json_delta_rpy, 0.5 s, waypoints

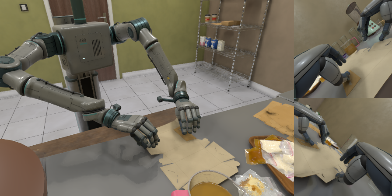R 719 -101 42, 55 27 -79, 71 36 61, 37, tips 11 18 123, 21 70 123, 4 70 122, -12 70 120, -28 72 108. L 747 40 28, 54 -40 -74, -60 43 -67, 28, tips 15 -27 121, 21 -70 123, 4 -70 122, -12 -71 120, -28 -72 107. Camera 1075 -397 446, -69 56 -46, 64 77 -4

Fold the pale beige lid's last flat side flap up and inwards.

{"right": {"position": {"x": 5.7, "y": 37.5, "z": 13.9}, "rotation": {"roll": 0.2, "pitch": 0.2, "yaw": 0.1}, "grip": 0.33, "thumb": {"thumb_x": 10.6, "thumb_y": 7.7, "thumb_z": -1.5}, "index": {"index_x": 0.0, "index_y": -0.4, "index_z": 0.4}, "middle": {"middle_x": 0.0, "middle_y": 0.2, "middle_z": -0.3}, "ring": {"ring_x": 0.0, "ring_y": 0.7, "ring_z": 0.0}}, "left": {"position": {"x": -0.5, "y": 0.4, "z": -7.4}, "rotation": {"roll": 0.2, "pitch": 0.4, "yaw": -0.1}, "grip": 0.51, "thumb": {"thumb_x": 0.0, "thumb_y": 19.0, "thumb_z": 2.0}, "index": {"index_x": 0.0, "index_y": 0.4, "index_z": 0.4}, "middle": {"middle_x": 0.0, "middle_y": -0.5, "middle_z": 0.1}, "ring": {"ring_x": 0.0, "ring_y": -0.7, "ring_z": 0.0}, "little": {"little_x": -0.1, "little_y": 0.0, "little_z": 0.0}}}
